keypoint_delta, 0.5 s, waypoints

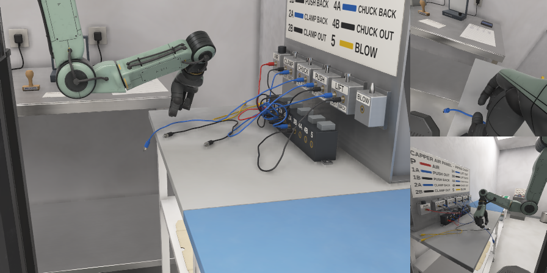R -106 426 1472, -30 95 -11, -4 10 99, 7, tips 22 37 129, 24 75 131, 8 52 90, -13 48 80. Base. Camera 477, 0 32 95, 100 1 0

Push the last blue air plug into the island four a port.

R486509504501501502498500493t500500500i500500501m499500500r500500500
